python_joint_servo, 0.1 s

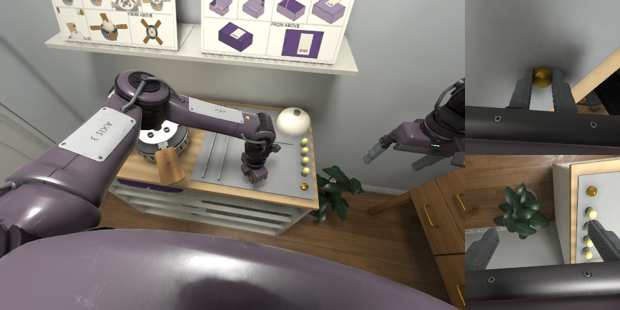R joints 146 61 -145 110 -79 21 129, 434 -358 1092, 0 0 -100, 0 100 0, 110. L joints 83 6 -115 81 -64 -3 -69, 446 -9 844, 0 0 -100, -81 -58 0, 22. Torso joints 798. Base. Head 10 57. Camera 125 10 1496, 53 10 -84, 18 -98 0
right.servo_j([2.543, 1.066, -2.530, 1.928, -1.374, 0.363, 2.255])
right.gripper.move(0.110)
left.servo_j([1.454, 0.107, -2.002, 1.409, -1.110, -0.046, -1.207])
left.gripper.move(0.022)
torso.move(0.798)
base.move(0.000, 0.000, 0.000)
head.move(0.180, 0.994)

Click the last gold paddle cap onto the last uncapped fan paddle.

left.servo_j([1.476, 0.126, -1.985, 1.443, -1.132, -0.041, -1.186])
left.gripper.move(0.000)
